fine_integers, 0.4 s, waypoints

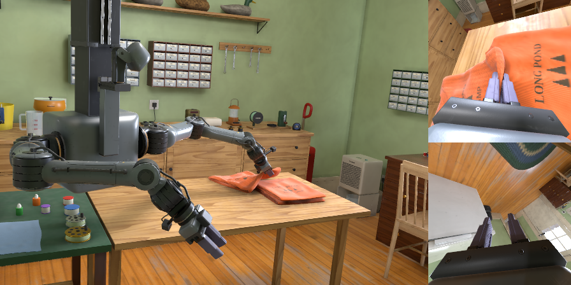R 671 14 178, 43 57 -70, -55 78 30, 37. L 52 1008 93, -8 76 -64, 85 -28 -44, 10. Base. Camera 1425 -764 692, -70 68 -20, 69 72 7
67143,1415,17828,-5971,23763,6411,3651,5209,100844,9261,-19893,-11666,-4475,969,0,0,0

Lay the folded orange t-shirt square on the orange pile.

67129,1410,17825,-5972,23764,6413,3651,17424,107951,8374,-19340,-10411,-4368,517,2,-2,0
